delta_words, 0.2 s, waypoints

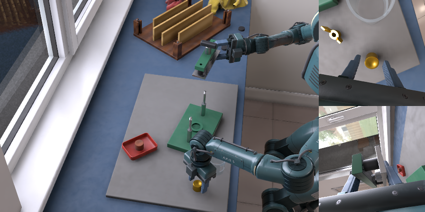R 212 1089 1460, -97 0 -23, 0 100 0, 52. L 140 1261 950, 0 100 1, 60 0 -80, 54. Base. Camera 1305, 1 69 72, 100 -1 0

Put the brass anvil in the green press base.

R right 1 up 5 near 1 tipnear 1 tipleft 1 close 40 L right 1 down 6 tipaway 0 B500500500
